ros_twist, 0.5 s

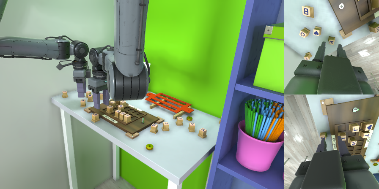R 219 75 71, 0 0 -100, 100 -1 0, 40. L 234 231 71, 0 0 -100, -73 -69 0, 40. Base. Camera -340 -587 495, 72 57 -40, 63 -77 4

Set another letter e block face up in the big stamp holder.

right_twist: {linear: {x: -0.056, y: 0.006, z: -0.033}, angular: {x: 0.00, y: -0.01, z: 0.02}}
right_gripper: {position: 0.040}
left_twist: {linear: {x: 0.000, y: 0.000, z: 0.000}, angular: {x: 0.00, y: 0.00, z: 0.00}}
left_gripper: {position: 0.040}
cmd_vel: {linear: {x: 0.000, y: 0.000}, angular: {z: 0.000}}
